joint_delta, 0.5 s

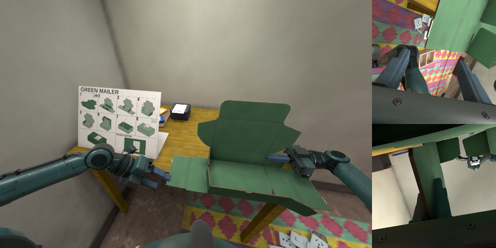R joints 29 51 -26 65 139 -88 85, 481 -297 841, 10 99 -13, -100 10 -1, 3. L joints 35 66 -52 129 91 -51 52, 347 124 819, 10 -71 -70, 6 -69 72, 68. Torso joints 298. Base. Camera 116 9 1243, 81 8 -58, 10 -100 0

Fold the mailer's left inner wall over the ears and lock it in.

R498498498498498501499497 L281483494377670739170500 B500500500
